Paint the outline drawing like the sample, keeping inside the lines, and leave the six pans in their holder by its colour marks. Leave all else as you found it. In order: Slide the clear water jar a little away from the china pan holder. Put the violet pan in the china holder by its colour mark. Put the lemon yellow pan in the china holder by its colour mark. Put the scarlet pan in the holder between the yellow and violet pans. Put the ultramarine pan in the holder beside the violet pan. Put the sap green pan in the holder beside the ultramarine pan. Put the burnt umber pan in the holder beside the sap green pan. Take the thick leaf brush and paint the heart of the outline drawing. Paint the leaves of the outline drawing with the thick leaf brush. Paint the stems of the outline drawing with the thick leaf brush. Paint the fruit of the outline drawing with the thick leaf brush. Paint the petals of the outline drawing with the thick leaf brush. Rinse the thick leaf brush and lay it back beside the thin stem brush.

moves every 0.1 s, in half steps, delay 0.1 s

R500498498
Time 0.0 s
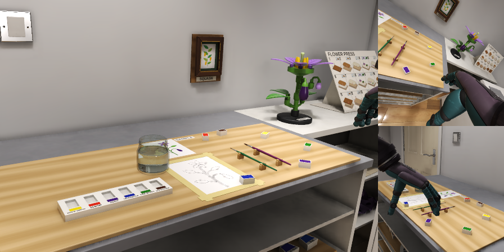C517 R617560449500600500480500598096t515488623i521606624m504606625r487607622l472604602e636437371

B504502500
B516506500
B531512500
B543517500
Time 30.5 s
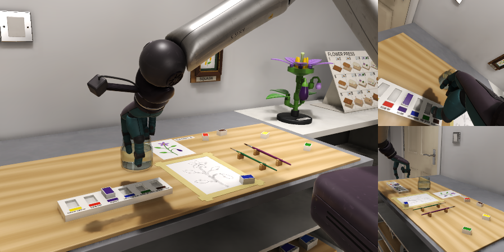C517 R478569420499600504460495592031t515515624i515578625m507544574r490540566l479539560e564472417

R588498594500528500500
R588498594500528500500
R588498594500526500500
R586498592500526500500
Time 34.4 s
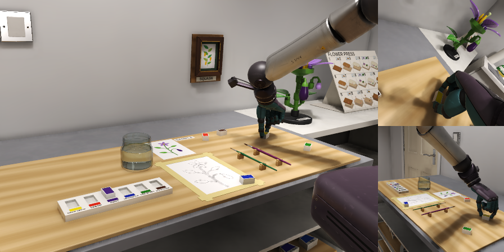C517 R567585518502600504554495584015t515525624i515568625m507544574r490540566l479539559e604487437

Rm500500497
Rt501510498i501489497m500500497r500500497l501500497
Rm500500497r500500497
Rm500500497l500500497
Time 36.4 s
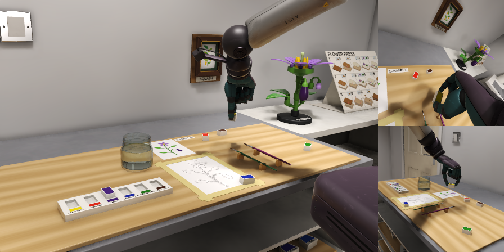C517 R532562482501600505523495597014t515526624i515566625m507545563r490543556l478541551e598466420

R412500402500474502500e464500495
R412498404500476502500
R412498404498476500500
R412498404500474500500
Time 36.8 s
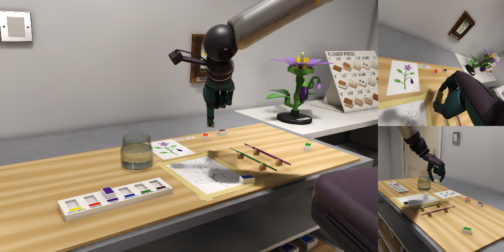C517 R513562462500600505506495600014t515526624i515566625m507545563r490543556l478541551e589465419

R412498402500474500500
R412498402500474500500
R412498402498474500500
R412500402498474502500
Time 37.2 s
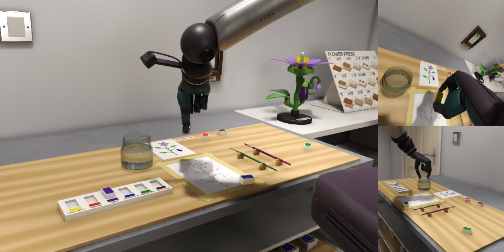C517 R497562445500600505489495599014t515526624i515566625m507545563r490543556l478541551e579466418

R412498402500474502500
R412498402500474502500
R412498402500474500500
R412498404500474500500
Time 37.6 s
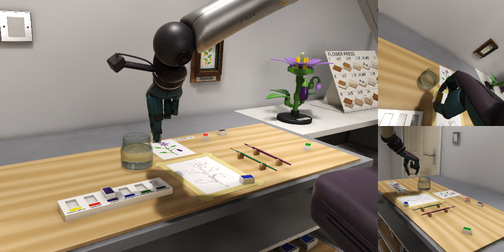C517 R480562427499600504473495596014t515526624i515566625m507545563r490543556l478541551e567469416

R412498402500474500500
R412498402500474502500
R414500402500476502500
R414504406500476502500
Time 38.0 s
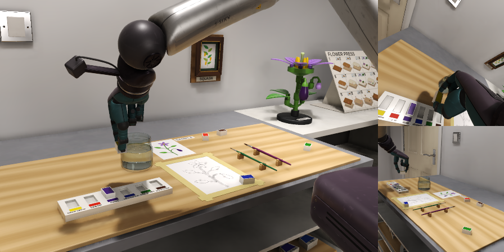C517 R464562410498600504458495591014t515526624i515566625m507545563r490543556l478541551e554474412

R421520413500478500500
R433536425500480500500
R452556444500484500500e440552488
R467568463500490502500
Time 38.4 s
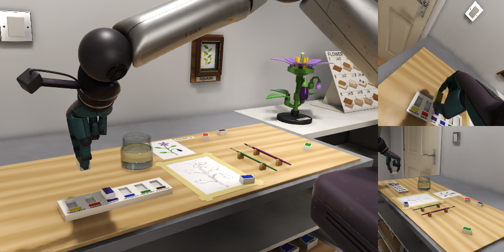C517 R452566397498600504448496585014t515526624i515566625m507545563r490543556l478541551e545480408

R485572479500494502500
R494564490
R500540496
hold
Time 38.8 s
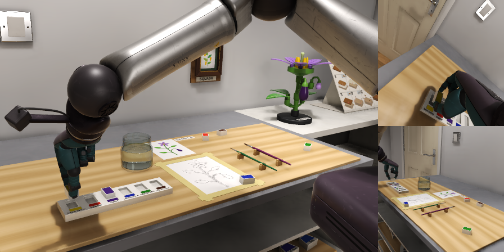C517 R448579394498600504445496583014t515526624i515566625m507545563r490543556l478541551e537488408

R502502498
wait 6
R504502498
R502506498500500498500
R502512498
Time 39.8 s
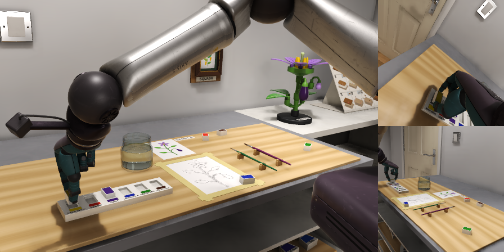C517 R448581394497600504445496583014t515526624i515566625m507545563r490543556l478541551e536489408

R502514498
hold
hold
hold
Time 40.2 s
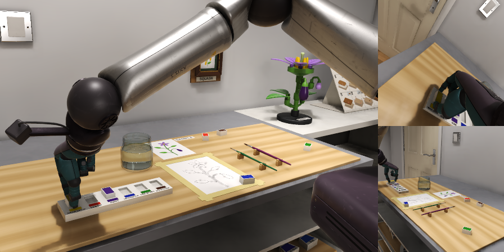C517 R448583393498600504445496583014t515526624i515566625m507545563r490543556l478541551e536490407

R502498500t500508498i501492498
Rt500503500i500497500
Rt500499500i500501500
Rt500497500i500503500
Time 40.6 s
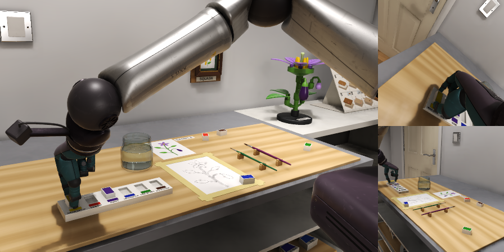C517 R448583394498600504445496583015t515525624i515567625m507545563r490543556l478541551e536490408

Rt500495500i500505500
Rt500489500i500511500m500499505r500498504l500500503
Rt500491500i500509500m500498507r500499503l500499503
Rt500494500m500498508r500498507l501498506
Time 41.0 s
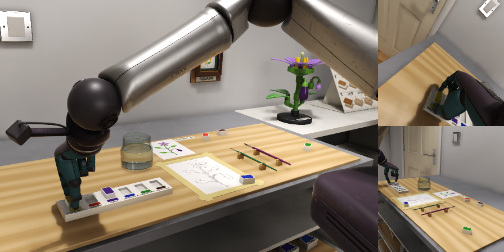C517 R448583394498600504445496583026t515518624i515575625m507544566r490542558l478541552e536490408

Rt500499500m499500506r500500504l500499503
Rr500500504
R502492498m500501503r500500502l500500502
R504468500r500500502
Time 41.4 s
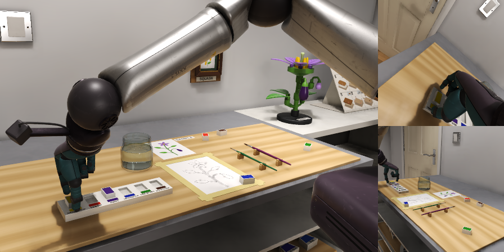C517 R448583394498600504445496583031t515515624i515578625m506543573r490541563l478540556e536490408

R506438504r500500502
R515412521500502500500r500500502l501500502
R528404539500504500500r500499501
R545420568500508500500r500499501
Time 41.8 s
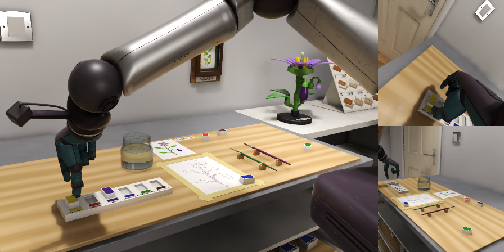C517 R449572396498600504445496584031t515515624i515578625m507544574r490541565l479540559e542483409

R557446586500512500500
R564472603500514500500
R566488605500514500500
R568496607500514500500
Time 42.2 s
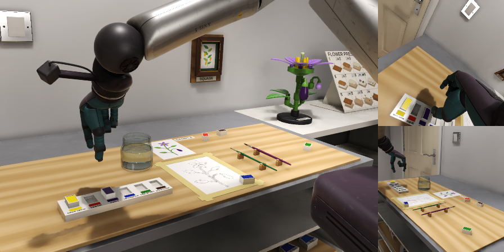C517 R458563409498600504451496587031t515515624i515578625m507544574r490540566l479540559e551477413

R568498607500516500500l500499500
R570498607500516500500e561492533
R568498609500514500500
R568498609500514500500
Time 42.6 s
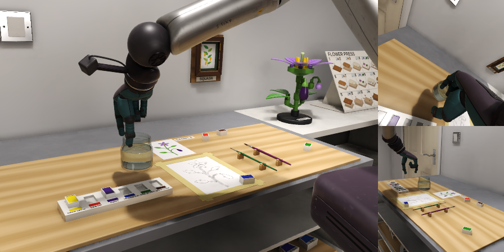C517 R471563432499600504460496592031t515515624i515578625m507544574r490540566l479539559e566474420

R568498609502514500500
R568498607502516500500
R570498607502514500500
R570498607500514500500
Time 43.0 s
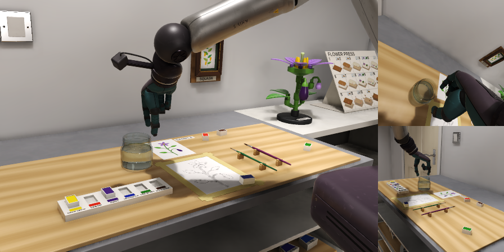C517 R482563449499600504467496594031t515515624i515578625m507544574r490540566l479539559e574473423

R568498607500514500500
R568498607500516500500
R568498607500516502500
R568498609502516502500
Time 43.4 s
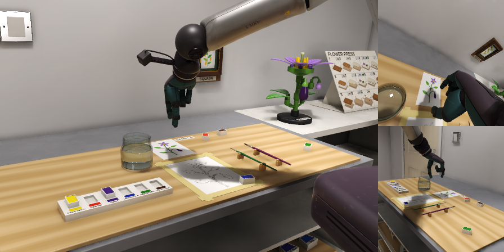C517 R495563471500600504477496597031t515515624i515578625m507544574r490540566l479539559e584474427

R568498609502514500500
R568500607502514500500
R568506603500514500500
R562520595500514500500
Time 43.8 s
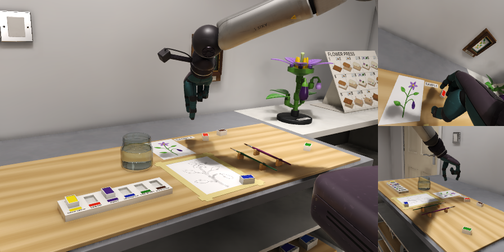C517 R507563491500600504486496599031t515515624i515578625m507544574r490540566l479539559e590478431

R553538582500512500500
R540558562502508500500
R528572541502506500500
R515574521
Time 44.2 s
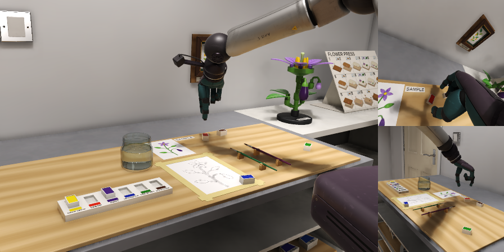C517 R515569505500600504493496600031t515515624i515578625m507544574r490540566l479539559e591483435

R508566508
R504542502
hold
R502504498
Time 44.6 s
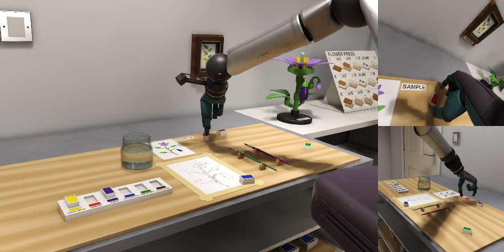C517 R517581508500600505494496600031t515515624i515578625m507544574r490540566l479539559e589489438

hold
hold
R502512498t500506500i500494500
R502524498t500512500i500488500
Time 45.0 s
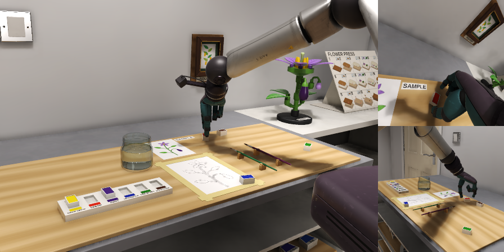C517 R517582508500600505494495600031t515515624i515578625m507544574r490540566l479539559e589490438

R502524498t500512500
R502510498500500502500t500503500i500498500m500500499
Rt501507499i501494499m500500497r500500498l500501498
Rt501511497i502490497r500500497l501500497
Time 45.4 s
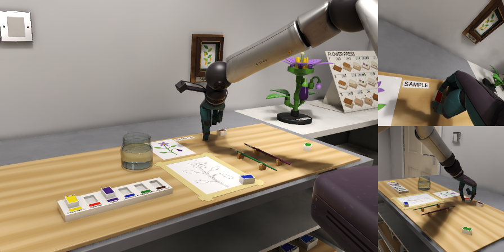C517 R517586507500600504494496600017t515525625i515569625m507544574r490540566l479539559e589491439

Rm500500497l501501497
Ri501490498m500500497r500500497l501501497
Rt500510498m500500497r500500497
Rm500500497l500500498
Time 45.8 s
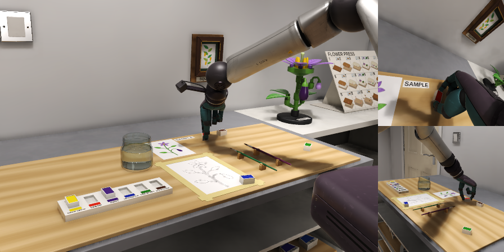C517 R517586507499600504494496600014t515527624i516567625m507544570r490540563l479540556e589491439

Rm500500497r500500497l500500498
R502494498
R502468498t501510498m500500497r500501497l500501498
R500438496e514478489
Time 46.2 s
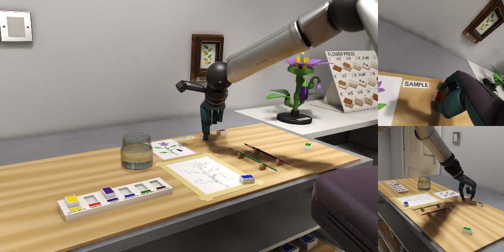C517 R517585507499600504494496600014t515527624i516567625m507544567r490540559l479540554e589491439

R496404488500498500500m500500497r500501498l500501498
R491388476
R480386457500494500500
R468396441500492500500m500501499r499501499l500501499
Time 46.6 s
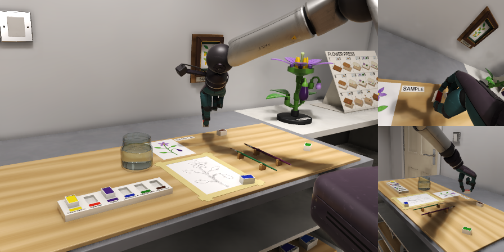C517 R516569505499600504493496600014t515527624i515567625m507544563r490541557l478541551e592482434

R457418420500488500500
R450438406500486500500
R444462394500486500500r500502499
R442478390500486500500
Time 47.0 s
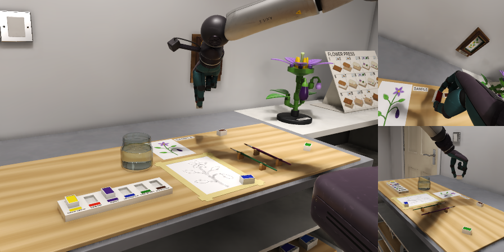C517 R509556493499600505487495599014t515527624i515567625m507545563r490542556l478542551e592475429

R441492387500484500500
R441496387500484500500
R441498387498484500500
R441498387498484500500
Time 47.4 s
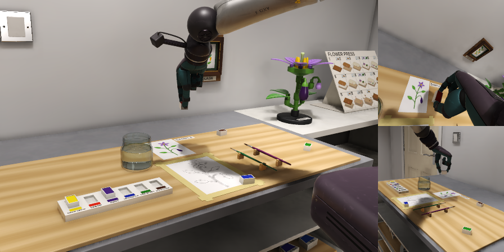C517 R496553470499600505477495597014t515527624i515567625m507545563r490543556l478542551e586469423

R441498387500484500500
R441498387500484500500
R441498387500484500500
R441498387500486500500
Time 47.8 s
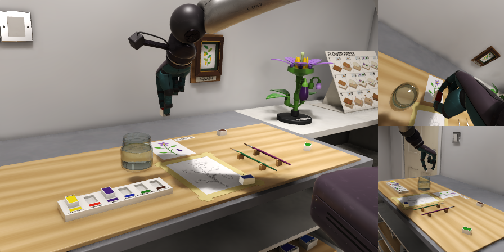C517 R485553450498600504467495594014t515527624i515567625m507545563r490543556l478542551e578468419

R441498387500486500500
R441498385500484500500
R441498387498484500500
R441500387498484500500
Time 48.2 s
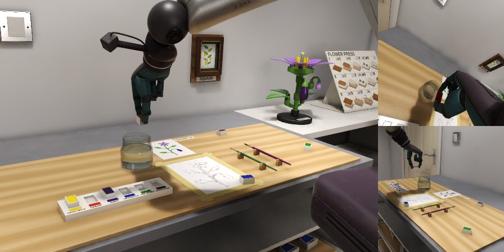C517 R473553430498600504458495591014t515527624i515567625m507545563r490543556l478542551e568468415

R442506392500486500500
R446516396500486502500
R452532408500488502500
R459548420500488500500t502510497
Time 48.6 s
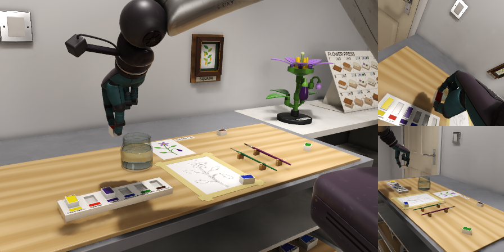C517 R464554413498600504451496587014t515527624i515567625m507545563r490543556l478542551e560470412

R470562439500490500500
R478570453e448544498
R487574469500496502500e456544502
R493572480e460542504
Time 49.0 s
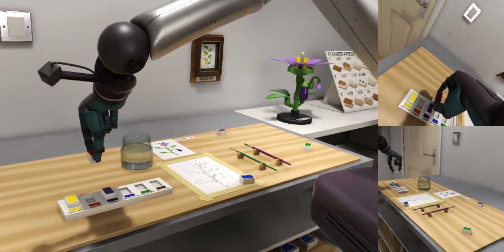C517 R457566400498600504446496584014t516527624i515567625m507545563r490543556l478542551e548479410

R498568490
R500560496
R502540496
hold
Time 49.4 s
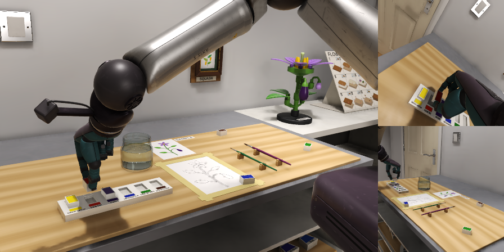C517 R456579399497600504445495583014t516527624i515567625m507545563r490543556l478542551e543484411

R502502498500500500500
hold
R502498500
hold
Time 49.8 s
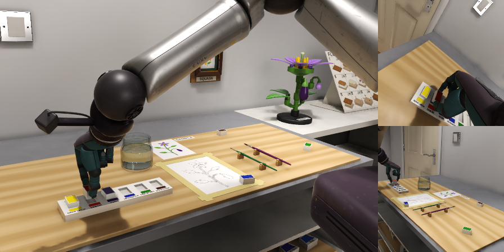C517 R456580398497600504445496583014t516527624i515567625m507545563r490543556l478542551e542485411

R504504500502498500500
R504510500
R504514498502498500500
R504514498
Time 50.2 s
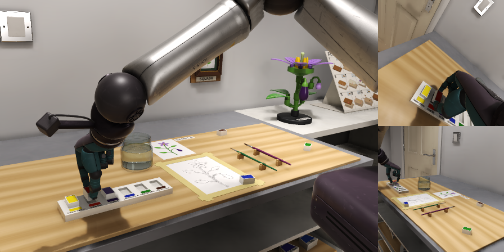C517 R456582399497600504444495583014t516527624i515567625m507545563r490543556l478542551e542485411

Rt500509498i501489497
hold
hold
hold
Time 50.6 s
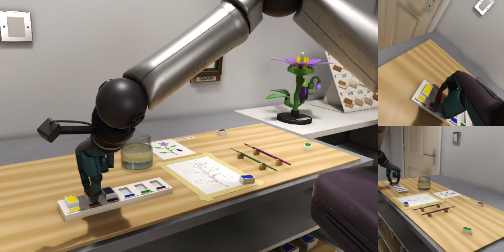C517 R456583399497600505444495583014t516527624i515567625m507545563r490543556l478542551e542486411

Rt500508498i501493498
Rt500503500i500498500
Rt500499500i500501500
Rt500497500i500503500
Rt500495500i500505500
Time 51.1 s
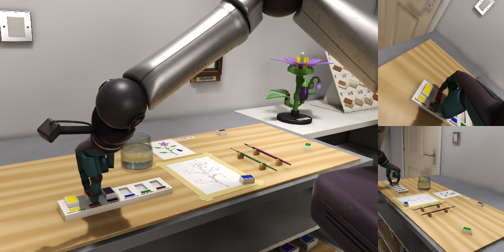C517 R456583399497600505444495583016t516525624i515568625m507545563r490543556l478542551e542486411

Rt500489500i500511500m500499505r500498504l500498503
Rt500491500i500508500m500498507r500499503l500499503
Rm500498508r500498507l501498506
Ri500501500m500500506r500499504l500499503
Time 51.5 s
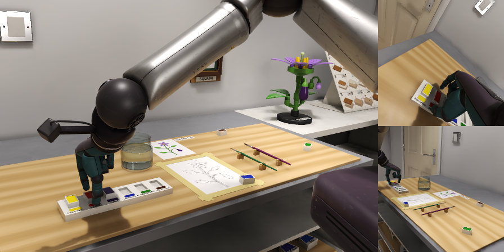C517 R456583399497600505444495583030t515515624i515578625m507543569r490542559l478541554e542486411

Rm499501504l501498504
R502494500m499501503r500500502l501499503
R508470502500496500500r500500502
R520448507500492500500m500500501r500500502
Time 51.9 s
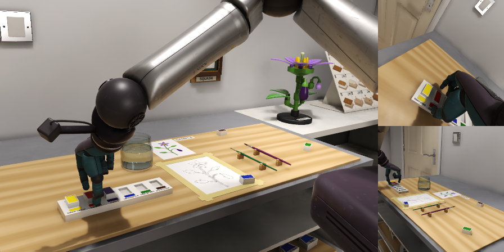C517 R456583399497600505444495583031t515515624i515578625m506544573r490541563l479539558e542486411

R547450518500478500500r500500502l500500501
R575470527500466500500
R593490536500460500500r500499501
R599496536500458500500r500499501
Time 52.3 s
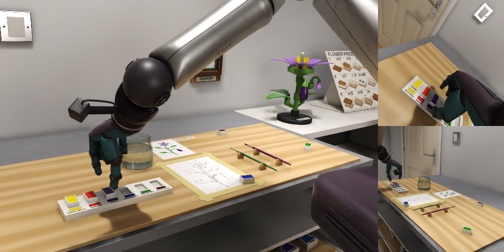C517 R467575403497600504430495571031t515515624i515578625m506543574r490541565l479539559e557476416

R599498536500456500500e611464531
R599498536500456500500e615470527
R599500536500456500500
R599500534498456500500
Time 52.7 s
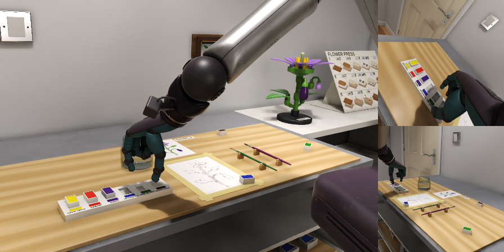C517 R485575410495600504413494550031t515515624i515578625m506543574r490540566l479539559e577469421

R599500534498456500500
R597498536498456500500e593464478
R599500536500456498500e566452453
R597500536500456498500e525436419
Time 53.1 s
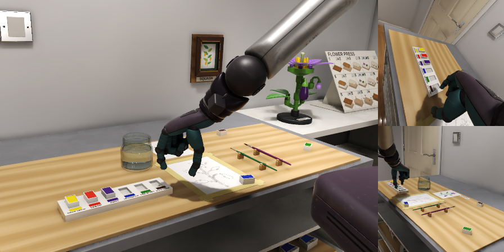C517 R502575417495600502403495524031t515515624i515578625m506543574r490540566l479539559e594463417

R595498536500456500500e496436408
R597496536498456500500e491454426
R597496536498456500500e504474458
R599500536498456500500e515492485
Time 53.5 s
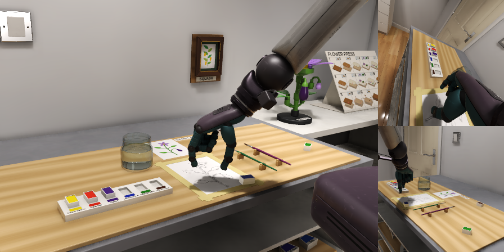C517 R519575424495600501400495496031t515515624i515578625m506543574r490540566l479539559e595454404

R599502536498456500500
R595508534498458500500
R573526525500468498500
R547544514500480498500
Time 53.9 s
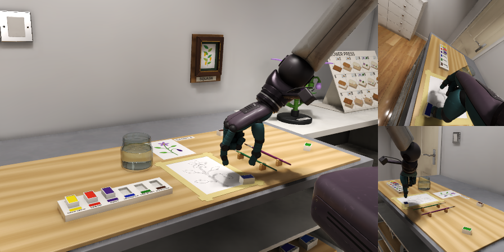C517 R536577430495600499404495471031t515515624i515578625m506543574r490540566l479539559e600455406

R522538505500490500500
hold
hold
hold
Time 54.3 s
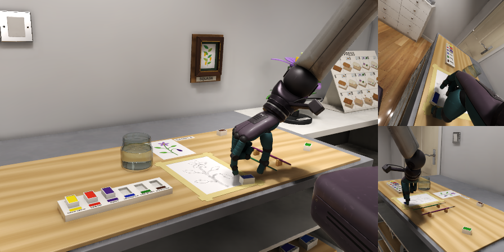C517 R538582431495600499406495467031t515515624i515578625m506543574r490540566l479539559e601458411

hold
hold
R500514498t499512500i500488500
R500526498
R500524498t500511500i500489500
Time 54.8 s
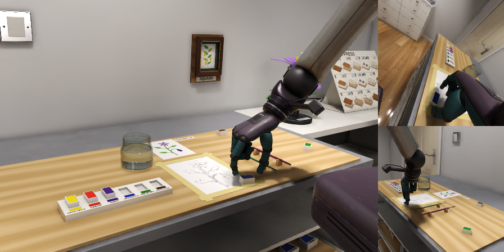C517 R538582431495600499406495467028t515516624i515576625m506543574r490540566l479539559e601459411

Rt501503499i501497499
Rt501506498i501493498m500500498r500501498l500501498
Rt501510497i502490497m500500497r500500497l501500497
Rm500500497
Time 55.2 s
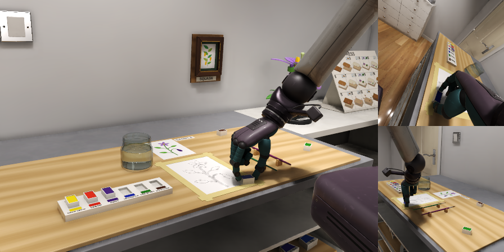C517 R538586431495600499406495467015t515525624i516567625m506543574r490540566l479539559e601461414

Ri501491498m500500497r500500497l501501497
Rt500508499m500500497r500500497l501500498
Rm500500497l500500498
Rm500500497r500500497l500500498
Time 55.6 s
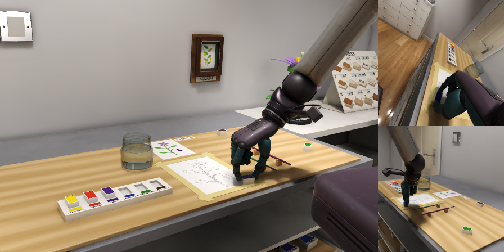C517 R538586431495600499406495467014t515526623i516567625m506544570r490540562l479540555e601461414

R502494498t501510498i501490498m500500497l500500498
R500468498500502500500
R492442496500506500500m500500497r500501498l500501498
R471436487500518500500
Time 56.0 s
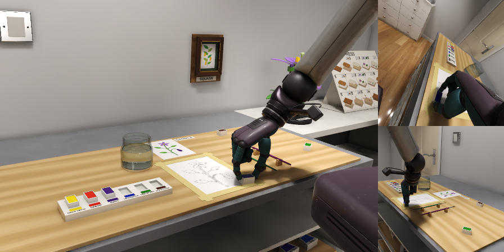C517 R538583431495600499405495468014t515526624i516566625m506544566r490540559l479539553e601458410

R447450478500530500500
R429470475500540500500m500501498r499501498l500501499
R423486473500544500500e473488479
R421496473500544500500e474496493
